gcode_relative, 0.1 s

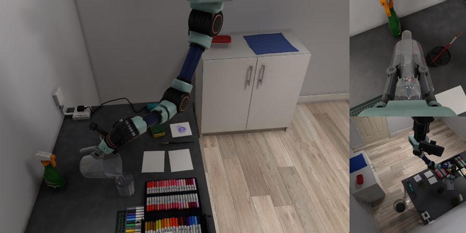R 500 333 230, 66 -28 -70, -38 -92 1, 19. Base. Camera 214 1187 1107, -4 -76 -64, -100 8 -4

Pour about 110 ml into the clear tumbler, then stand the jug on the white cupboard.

G91 G1 X3.2 Y-1.6 Z-3.2 A0.5 B1.5 C0.0 S0.0
